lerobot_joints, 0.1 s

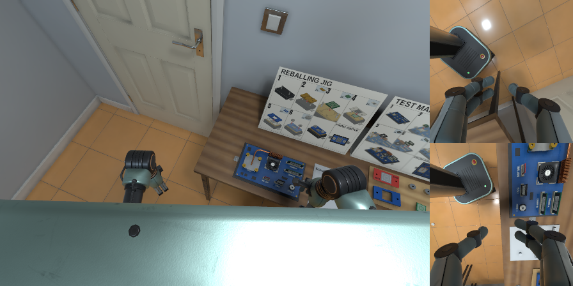R joints -33 25 126 21 -91 34, 249 -305 162, 0 0 -100, 94 -34 0, 45, tips 0 -32 145, 12 30 147, -12 31 147. L joints -18 -3 104 -4 -88 -140, 306 231 82, -3 3 -100, 77 64 -1, 24, tips 0 21 145, 12 -20 147, -12 -20 146. Torso joints 932. Base. Camera 112 1 872, 44 1 -90, 3 -100 0
{"right_j1.pos": -32.5, "right_j2.pos": 24.8, "right_j3.pos": 126.0, "right_j4.pos": 20.6, "right_j5.pos": -90.6, "right_j6.pos": 34.2, "right_grip.pos": 36, "right_thumb_x.pos": 0.0, "right_thumb_y.pos": -31.7, "right_thumb_z.pos": 145.3, "right_index_x.pos": 11.5, "right_index_y.pos": 30.1, "right_index_z.pos": 146.6, "right_middle_x.pos": -11.5, "right_middle_y.pos": 30.5, "right_middle_z.pos": 146.7, "left_j1.pos": -17.8, "left_j2.pos": -2.6, "left_j3.pos": 104.0, "left_j4.pos": -4.0, "left_j5.pos": -88.1, "left_j6.pos": -140.5, "left_grip.pos": 19, "left_thumb_x.pos": 0.0, "left_thumb_y.pos": 20.9, "left_thumb_z.pos": 145.2, "left_index_x.pos": 11.5, "left_index_y.pos": -19.8, "left_index_z.pos": 146.6, "left_middle_x.pos": -11.5, "left_middle_y.pos": -20.3, "left_middle_z.pos": 146.5, "t1.pos": 931.6, "forward.pos": 0.0, "left.pos": 0.0, "turn_left.pos": 0.0}

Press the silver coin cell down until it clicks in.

{"right_j1.pos": -39.4, "right_j2.pos": 29.0, "right_j3.pos": 134.4, "right_j4.pos": 22.1, "right_j5.pos": -91.1, "right_j6.pos": 39.8, "right_grip.pos": 36, "right_thumb_x.pos": 0.0, "right_thumb_y.pos": -31.8, "right_thumb_z.pos": 145.3, "right_index_x.pos": 11.5, "right_index_y.pos": 30.7, "right_index_z.pos": 146.6, "right_middle_x.pos": -11.5, "right_middle_y.pos": 30.7, "right_middle_z.pos": 146.6, "left_j1.pos": -17.8, "left_j2.pos": -2.6, "left_j3.pos": 104.0, "left_j4.pos": -4.0, "left_j5.pos": -88.1, "left_j6.pos": -140.5, "left_grip.pos": 19, "left_thumb_x.pos": 0.0, "left_thumb_y.pos": 21.0, "left_thumb_z.pos": 145.2, "left_index_x.pos": 11.5, "left_index_y.pos": -20.0, "left_index_z.pos": 146.8, "left_middle_x.pos": -11.5, "left_middle_y.pos": -19.9, "left_middle_z.pos": 146.6, "t1.pos": 931.5, "forward.pos": 0.0, "left.pos": 0.0, "turn_left.pos": 0.0}
